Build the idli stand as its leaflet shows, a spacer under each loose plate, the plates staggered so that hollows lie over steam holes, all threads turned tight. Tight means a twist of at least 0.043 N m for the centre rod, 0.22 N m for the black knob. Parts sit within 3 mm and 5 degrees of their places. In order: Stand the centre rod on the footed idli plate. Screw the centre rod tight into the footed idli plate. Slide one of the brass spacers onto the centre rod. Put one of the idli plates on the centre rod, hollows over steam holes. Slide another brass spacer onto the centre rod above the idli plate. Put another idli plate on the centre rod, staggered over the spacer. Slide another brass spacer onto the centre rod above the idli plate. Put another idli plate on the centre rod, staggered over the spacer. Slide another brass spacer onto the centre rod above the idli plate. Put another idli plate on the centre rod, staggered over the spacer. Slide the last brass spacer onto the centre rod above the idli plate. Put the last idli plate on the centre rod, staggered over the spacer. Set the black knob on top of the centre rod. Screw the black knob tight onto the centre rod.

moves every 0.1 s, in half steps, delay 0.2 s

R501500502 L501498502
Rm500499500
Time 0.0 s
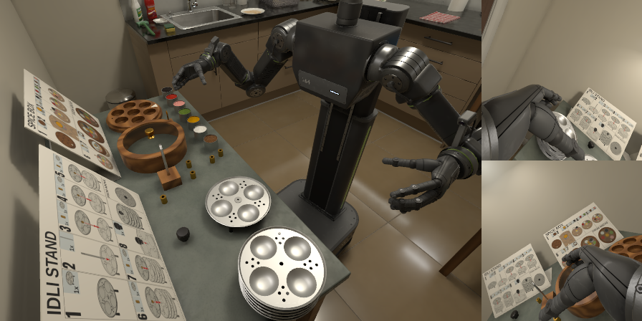C541 R455600462502529404400500498081t513490603i518589604m503590605r489590602l476588586e513643544 L570593341406523524525502597080t513510603i518411604m503411605r489410602l476412586e661627397

Ri498500500m500484499r500491501l500498501
Ri496500500m500463488r500464495l502480506
R501498502i496500500m501453468r502446473l505455497
Ri497500500m502465463r502457456l506449473
Rl503468461
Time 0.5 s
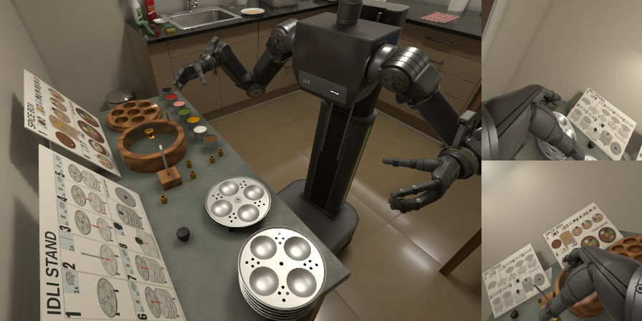C541 R455600462502529404400500498073t513490603i515589604m503561599r489565601l477575591e513643544 L570592341406523524525501597080t513510603i518411604m503411605r489410602l476412586e661627397

Rm501496489l502490471
Rm500499495l500500486
Rm500500496r500501496
Rl500501498
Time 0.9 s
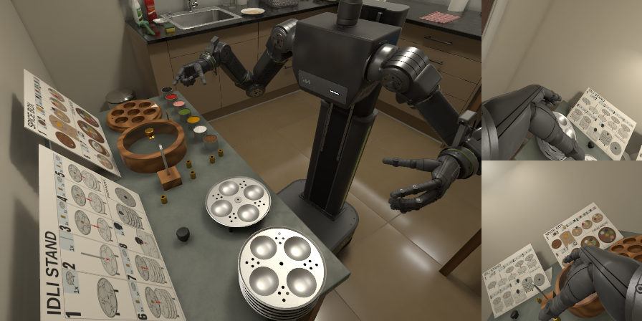C541 R455600462502529404400500498060t513489603i513589604m505536566r491533559l482532554e513643544 L570592341406523524525502597080t513510603i518411604m503411605r489410602l476412586e661627397

Rl500500499 Li501500500r500509501l500502501
Lm501500500r500536496l502520506
Li502500500m502500500r502554473l505545497
Lr502544457l506551473
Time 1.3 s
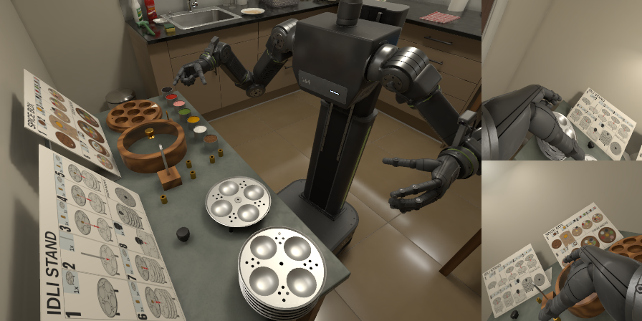C541 R455600462502529404400500498061t513489603i513589604m505537563r491534556l482533551e513643544 L570592341406523524525502597080t513510603i518411604m503411605r489416603l477414587e661627397

Lr502520462l503532461
Ll502510471
Ll500500486
Lr500499496
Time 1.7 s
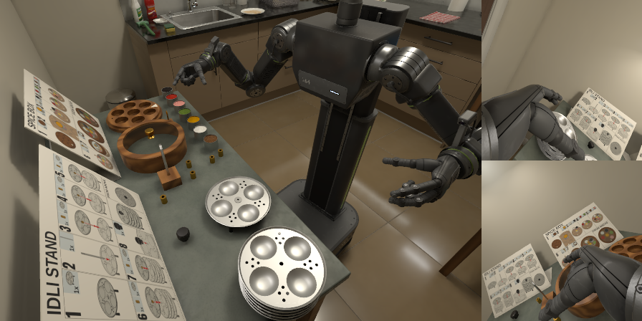C541 R455600462502529404400500498061t513489603i513589604m505536563r491534556l482532550e513643544 L570592341406523524525502597080t513510603i520411604m505411605r491467561l482468558e661627397

R501496502 L501496502r500500498l500500498
R501490502e500490500 L501490502l500500499e500490500
R501478502e502478499 L501478502r500500499e500478500
R501464502e503464501 L501464502e499466503
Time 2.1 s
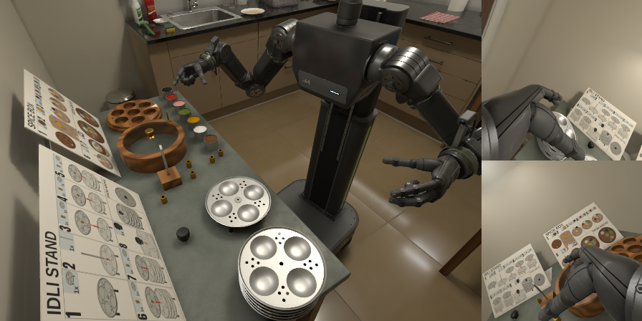C541 R455600462502529404400500498061t513489603i513589604m505536563r491534556l482532550e513643544 L570592341406523524525501597080t513511603i520411604m505411605r491467557l482468551e661627397

R502452503e503452501 L502452503e501454502
R502442503e497444499 L502440503e501444497
R501430502e488440500 L501430502e500438493
R501432502e490440499 L501432502e500438493
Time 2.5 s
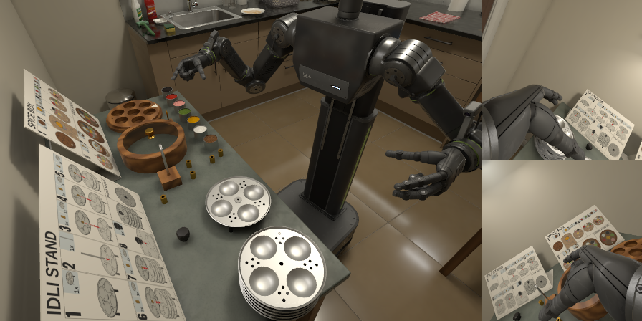C541 R455594462502529404400500498061t513489603i513589604m505536563r491534556l482532550e513638544 L570587341406523524525502597080t513511603i520411604m505411605r491467556l482468550e661622397

R501436502e495442499 L501436502e500442496
R501442502e500444500 L501442502e500444500
R501442502e500444500 L501442502e500444500
R501444502e503444501 L501444502e501444502
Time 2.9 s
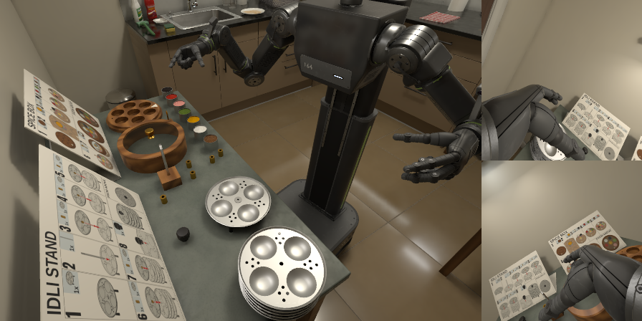C541 R455584462502529404400500498061t513489603i513589604m505536563r491534556l482532550e512629544 L570576341406523524525502597080t513511603i520411604m505411605r491467556l482468550e661613396

R501444502e501442502 L501442502e500444500
R501442502e500442500 L501440502e500442500
R501442502e503442501 L502442503e501444502
R501442502e502442499 L502442503e501442502
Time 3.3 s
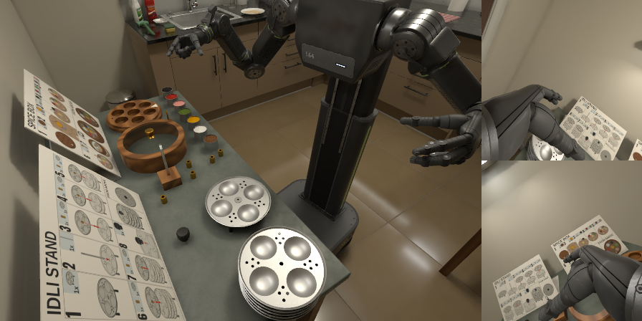C541 R455575462502529404400500498061t513489603i513589604m505536563r491534556l482532550e512620544 L570567341406523524525502597080t513511603i520411604m505411605r491467556l482468550e661604396

R501442502e502442499 L502442503e501442502
R502440503e500442500 L501440502e500442500
R502440503e500442500 L501440502e499442498
R501442502e500444500 L501442502e500444500
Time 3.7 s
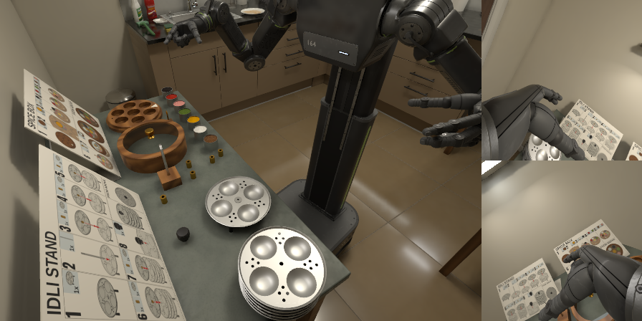C541 R455566462502529404400500498061t513489603i513589604m505536563r491534556l482532550e512611544 L570558341406523524525501597080t513511603i520411604m505411605r491467556l482468550e661594396

R501442502e500444500 L501442502e500444500
R501442502e500444500 L501442502e500444500
R501444502e503444501 L501442502e500444500
R501444502e503444501 L501442502e500444500
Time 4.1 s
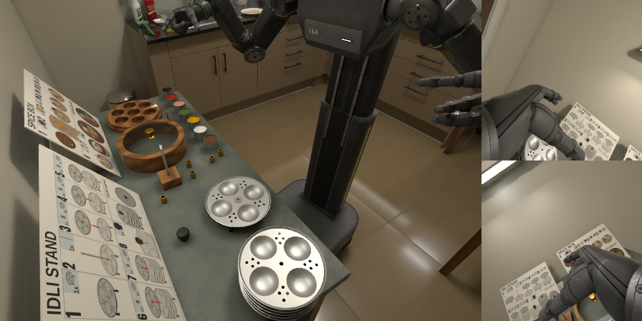C541 R455557462502529404400500498061t513489603i513589604m505536563r491534556l482532550e512602544 L570549341406523524525502597080t513511603i520411604m505411605r491467556l482468550e661585396

R501444502e503444501 L502444503e501444502
R502448503e507446500 L502448503e500446504
R502458503e513450502 L502458503e500452507
R502470503e510464501 L499470503e499464505
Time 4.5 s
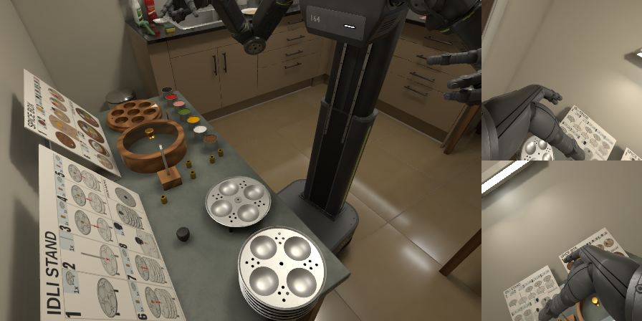C541 R455548462502529404400500498061t513489603i513589604m505536563r491534556l482532550e512593544 L570540341406523524525501597080t513511603i520411604m505411605r491467556l482468550e661576396

L501482502
hold
hold
hold
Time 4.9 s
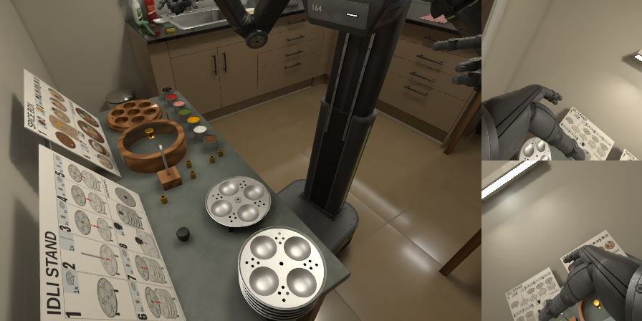C541 R455543462502529404400500498061t513489603i513589604m505536563r491534556l482532550e513586544 L570536341406523524525502597080t513511603i520411604m505411605r491467556l482468550e661570397

hold
B503503501
B511510502
B522520504
B532529505
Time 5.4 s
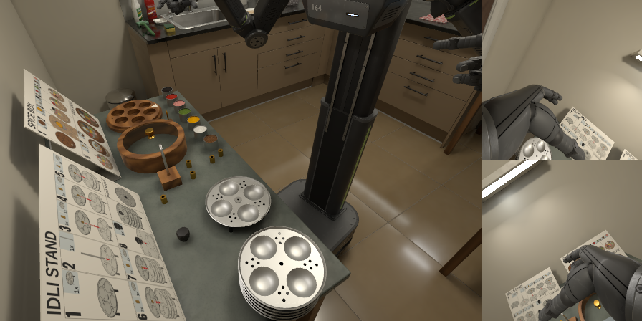C541 R455543462502528404400500498061t513489603i513589604m505536563r491534556l482532550e513586543 L570535341406523524525502597080t513511603i520411604m505411605r491467556l482468550e661570396

R498500480 B539536507
L498506485 B543540508
B544541508
B542539507
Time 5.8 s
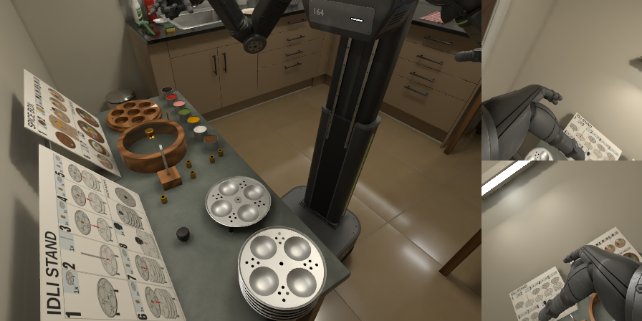C541 R454543444504528404400500496061t513489603i513589604m505536563r491534556l482532550e510586525 L570535324405523522523502597080t513511603i520411604m505411605r491467556l482468550e660570381

B537534506
B529527505
B519518504
B509509502
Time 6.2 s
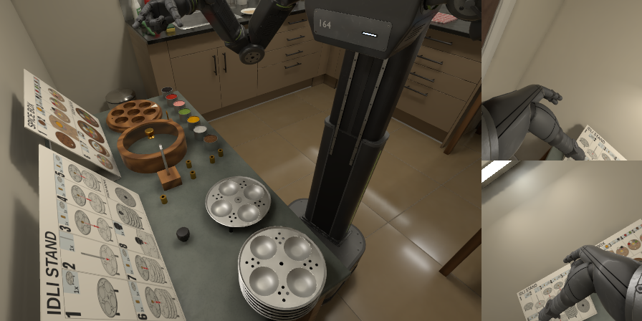C541 R452543415506529404400500494061t513489603i513589604m505536563r491534556l482532550e507586500 L571536298405523520521501598080t513511603i520411604m505411605r491467556l482468550e660570358

hold
hold
hold
hold
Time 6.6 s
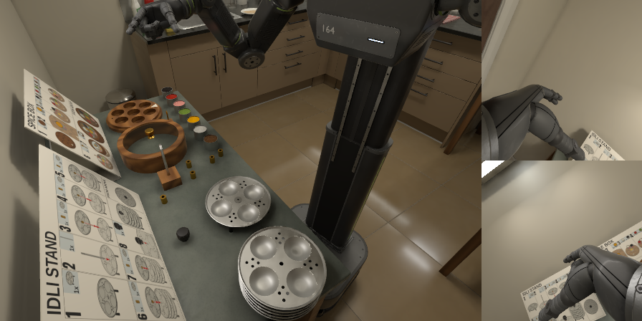C541 R452543407507529404400500493061t513489603i513589604m505536563r491534556l482532550e506586492 L572535291405523520520501598080t513511603i520411604m505411605r491467556l482468550e660570352

hold
hold
hold
hold
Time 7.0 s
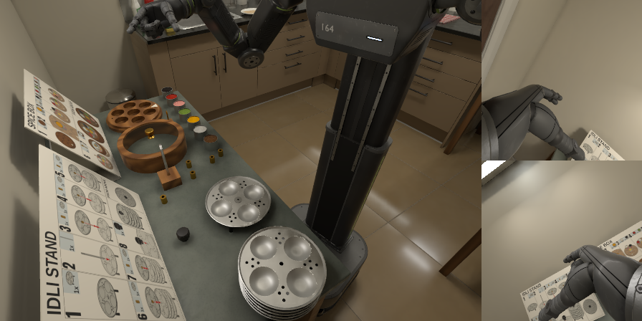C541 R452543408507529404400500493061t513489603i513589604m505536563r491534556l482532550e506586492 L571535292405523520520502598080t513511603i520411604m505411605r491467556l482468550e660570352

hold
hold
hold
hold
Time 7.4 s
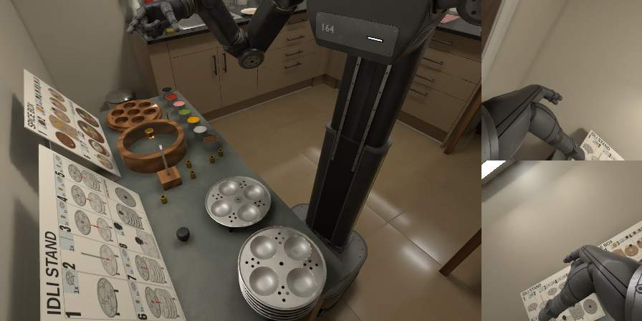C541 R452543408507529404400500493061t513489603i513589604m505536563r491534556l482532550e506586492 L572535292405523520520502598080t513511603i520411604m505411605r491467556l482468550e660570352

R498502501504486507500t500505501i500496501 L495506510489506493500t500495501i500508501m500505500
R493508500511470514500t500510501i500490501 L486516520476512487500
R485522498518450522500t500512501i500488501 L472534538464518479500t500495501i500506500m500505500
R476536496522436529500t500513500i500487500e448446538 L457550554460522475500t500494500i500505500m500505500
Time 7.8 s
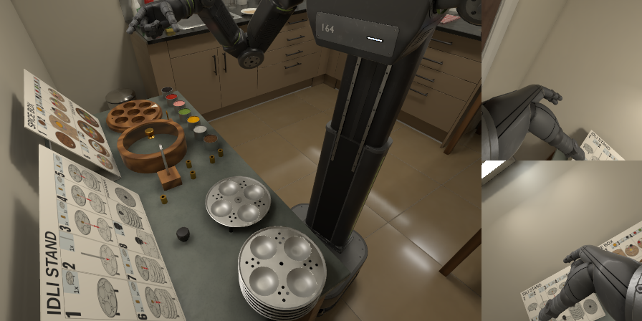C541 R452543408508529405400500492059t513491604i513588604m505536563r491534556l482532550e506586492 L571536292405524520521502598080t513509604i520413605m505412605r491467556l482468550e660570352

R468550493525426534500t500512500i500487500e436444522 L443570572456524473500t500494500i500505500m500505500
R462560490524422537500t500512500i500487500e427448499 L434584584452526471500t500495500i500506500m500505500
R461568489525420538500t500513500i500488500e419452478 L427594593452526471500t500495500i500505500m500505500
R461576486525418538500t500511500i500495500e413444468 L426600598453526472500t500494500i500505500m500505500
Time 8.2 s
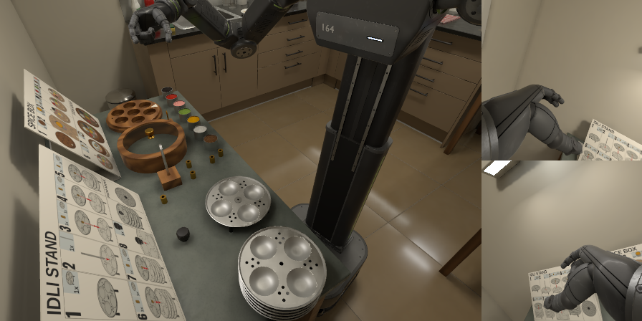C541 R450549407531542415409489461035t513506604i513571605m505536563r491534556l482532550e498578498 L566543299411540523532519593068t513501604i520422605m505419605r491467556l482468550e660570353

R464582482525418538500i500495500e407430465 L427602600456526473500i500505500m500505500
R464588482526418540500t500502500e404420457 L425604601457524475500t500495500i500505500m500505500
R463596485528420539500t500501499i500496499r500500499e409424442 L427604600460524475500t500495500i500505500m500505500
R464602487528420539500t501511497i501488497m500500498r500500498l501501498e417430424 L427604600460522475500t500495500i500505500m500505500
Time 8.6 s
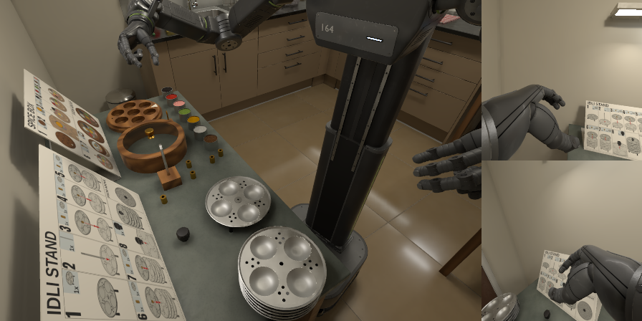C541 R444561405554561442439481423017t513519605i513561605m505536563r491534556l482532550e485570494 L554560313422559522549535580056t513495604i520429605m505425605r491467556l482468550e660573356

R468604486527422537500t500503500i500498500m500500499r500500499l501500500e423422418 L427604600461522477500t500495500i500505500m500505500
R473604486524426537500t501508498i501493498m500500498r500500499l501500499e429412417 L426606598461522477500t500495500i500505500m500505500
R478598490522436533500t499495501i499505501m500500501r500500501l500500501e441414421 L426608598463522478500t500496500i500505500m500505500
R481590495520448530500e455430425 L427610600463520478500t500496500i500505500m500505500
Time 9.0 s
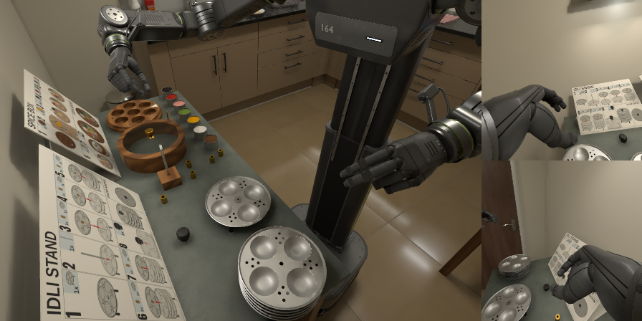C541 R439578403558578478482486403006t513526603i514552604m505536561r491534555l482533549e471558483 L542577328434573515563544565044t513490604i520435605m505431605r491467556l482468550e654580359

R486578499516460523500i499506502e470452431 L427610600466520478500t500496500i500505500m500505500
R491570501511470519500e484476442 L429612599466520478500t500496500i500505500m500505500
R498578501507482512500e491494450 L429612599466520478500t500496500i500505500m500505500
R504590500504490507500e501512455 L429614596467518480500t500496500i500505500m500505500
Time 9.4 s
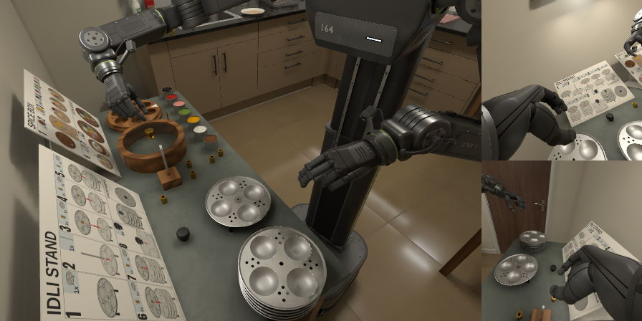C541 R435594401548588503515496401012t513522604i513557605m505536562r491534556l482533550e463547471 L530595343444583506574547548033t513485604i520441605m505437605r491467556l482468550e643589367

R510586501 L433612591470518481500t500496500i500505500m500505500
R513570502 L438612586474516483500t500496500i500505500m500505500
R513544502 L442610582481512488500t500495500i500505500m500505500e440520548
L447610574488508491500t500495500i500505500m500505500e442516547
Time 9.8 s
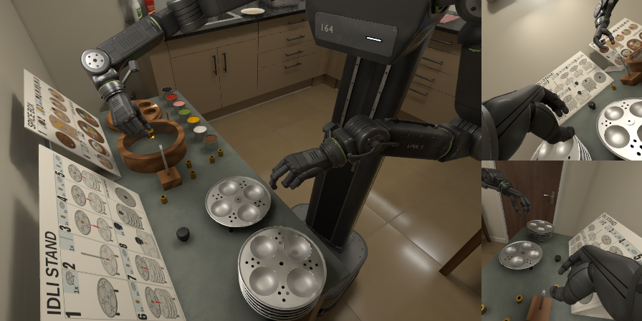C541 R434607402543590510523499403014t513521604i513558606m505536562r491534556l482533550e463547463 L519613357454589495584545532022t513480604i520447605m505443605r491467556l482468550e632595377

L455606565t500495500m500505500e447512548
L463600555t500495500m500505500e451508550
L474586542500500500500t500495500m500504500e460504543
L484568528t500495500e469502530
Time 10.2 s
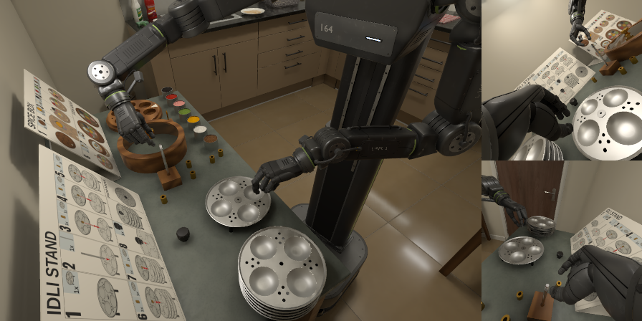C541 R435613402543590510524500403014t513521604i513558606m505536562r491534556l482533550e464550462 L510631369459591489588542523011t513475605i520453605m505449605r491467556l482468550e623598385

L495544515t500497499i500502499m500502499e481500516
Lt500492497i499504498m500504498r500499498l501499498e490500506
Lt499499500i500499500m501500500r500499500l501500500
Lm500499501
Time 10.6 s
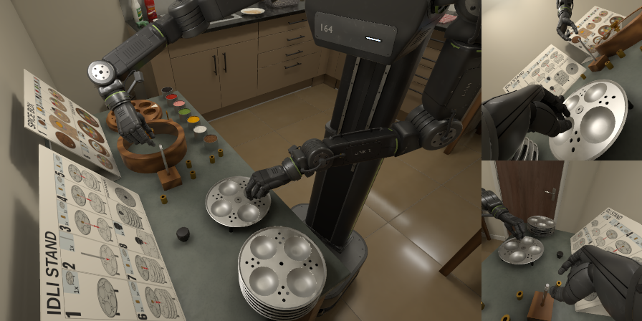C541 R435613402543590510524500403014t513521604i513558606m505536562r491534556l482533550e464550462 L506643374459591489588542523003t513469604i520454605m505453605r491467556l482468550e618599391

L502500499r500500501l500500501
hold
hold
hold
hold
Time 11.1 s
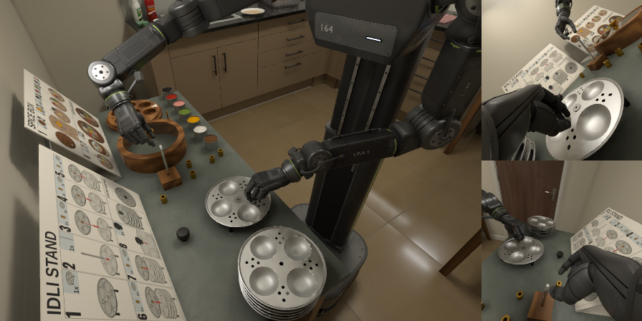C541 R435613402543590510524500403014t513521604i513558606m505536562r491534556l482533550e464550462 L506644375459591489588542523002t512468604i520453605m505454605r492466556l482467550e617599391

hold
hold
R505496501 L504498500
hold
R507496500
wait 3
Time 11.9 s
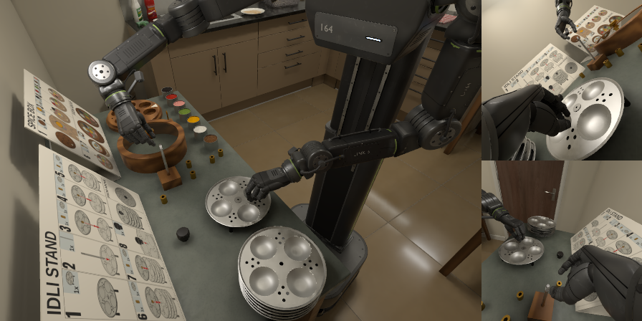C541 R436612402543590510524500403014t513521604i513558606m505536562r491534556l482533550e464549463 L506644375459591489588542523002t512468604i520453605m505454605r492466556l482467550e617599391

hold
L503508501
L501520502498502501500
L501526502
L501526502
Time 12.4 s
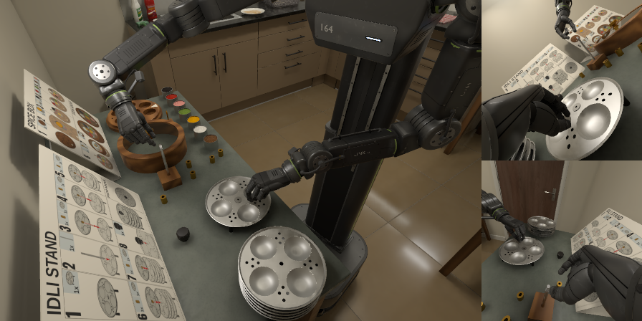C541 R436612402543590510524500403014t513521604i513558606m505536562r491534556l482533550e464549463 L506644375459591489588542523002t512468604i520453605m505454605r492466556l482467550e617599391

L503524501500500500500
L503518501
L502510499t501506502
Lt501510503
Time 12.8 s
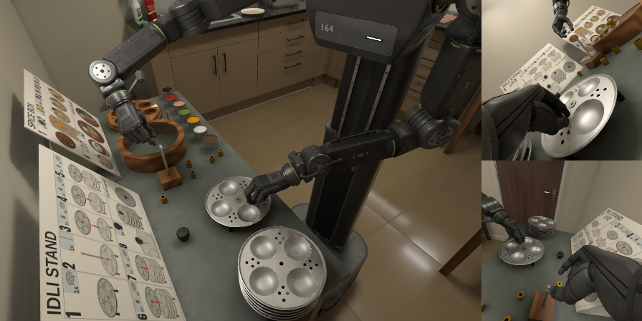C541 R436612402543590510524500403014t513521604i513558606m505536562r491534556l482533550e464549463 L506647375458590489587543522000t512461602i520453605m505453606r492466556l482467550e616599392

Lt501511504i500501500
Lt501512504
Lt501513504
Lt501514504
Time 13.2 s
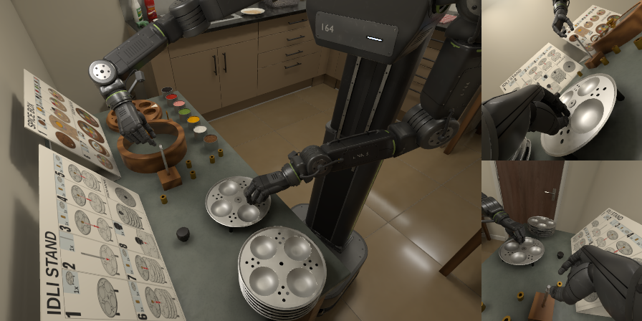C541 R436612402543590510524500403014t513521604i513558606m505536562r491534556l482533550e464550463 L506647375459590489588543522000t512462602i520453605m505453606r492466556l482467550e616599392

Lt501515505
L503510501t501517505
Lt501518504
hold
R501502502 Lt502520504
R504514507501500502500 Lt502521504
R509528511 L503510501t502522504
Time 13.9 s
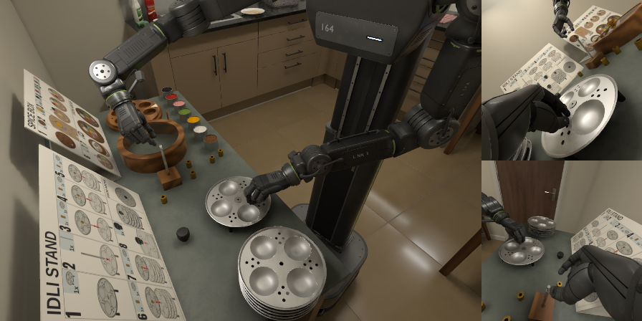C541 R436612402543590510524500403014t513521604i513558606m505536562r491534556l482533550e464550463 L506647375458590489587543522000t512463603i520453605m505453606r492466556l482467550e616599392

R512538512 Lt502523504
R513536511 L503510501
R511530507 Lt502524503
R510520505 Lt502524503
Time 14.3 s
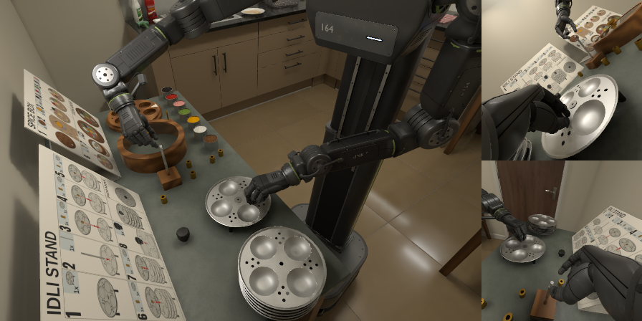C541 R437616403542590510524500403014t513521604i513558606m505536562r491534556l482533550e464551463 L506647375458590489587543522000t512464604i520454605m505453606r492466556l482467550e616599392

R508512502 L505510501t502525503
hold
hold
Lt502524503
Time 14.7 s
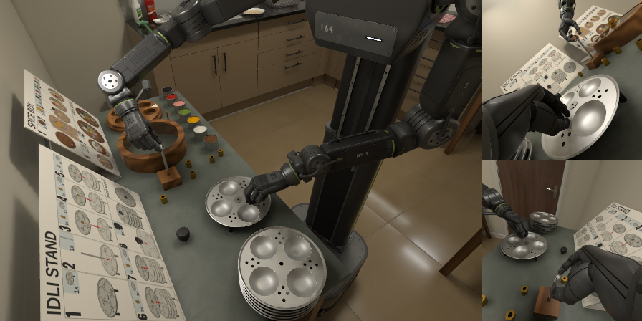C541 R438620404542590510524500403014t513521604i513558606m505536562r491534556l482533550e465553464 L505647375458590489587543522000t513465603i520454605m505453606r492466556l482467550e616599392

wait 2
Rt500502501i500496500
Rt500504501i500494500 Lt502523504
Rt500505500i500494500
Rt500506500i500494500 Lt502522504
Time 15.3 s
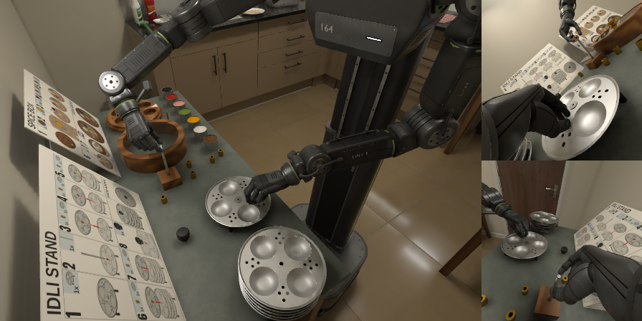C541 R438620404542590510524500403013t513521604i513557606m505536562r491534556l482533550e465553464 L505647375458590489587543522001t513467603i520454605m505453606r492466556l482467550e616599392

Rt500506500i501494500
Rt500505500i501494500 L505510501
Rt500505500i501494500
Rt500506499i501494499
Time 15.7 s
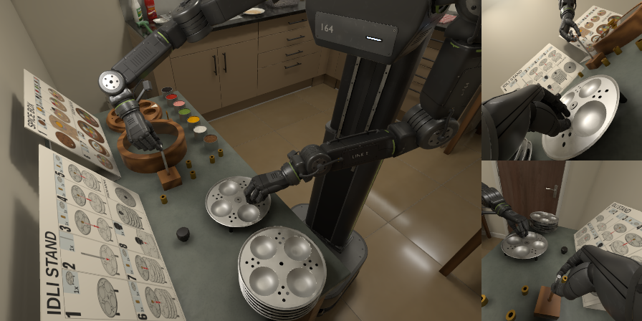C541 R438620404542590510524500403003t513527605i513550606m505536562r491534556l482533550e465553464 L506646375458590489587543522001t513467604i520454605m505453606r492466556l482467550e616599392

Rt500504498 Lt501522503
R503496501t501508497i501492496m500500498r500500497l500500498 Lt501521503
R503494501m500500497l501500498
R503492501t501509497i501492497
